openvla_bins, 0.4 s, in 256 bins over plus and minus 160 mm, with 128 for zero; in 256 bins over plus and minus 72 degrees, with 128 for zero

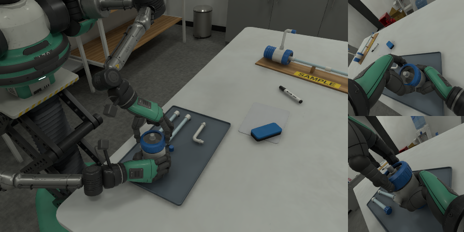R -54 117 841, 33 -31 89, 94 16 -29, 43, tips 16 17 123, 20 76 124, 4 75 125, -13 80 121, -28 83 109. L -65 66 778, 1 79 61, -100 5 -4, 66, tips 15 -8 125, 24 -90 126, 6 -88 125, -10 -43 56, -22 -42 51. Base. Camera 667, -4 -78 -63

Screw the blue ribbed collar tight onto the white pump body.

128 128 128 128 128 128 76 127 128 128 128 128 128 127 128 127 128 128 128 128 129 128 129 128 128 129 193 180 136 128 128 128 128 128 128 128 128 128 128 128 128 128 128 128 128 128 128
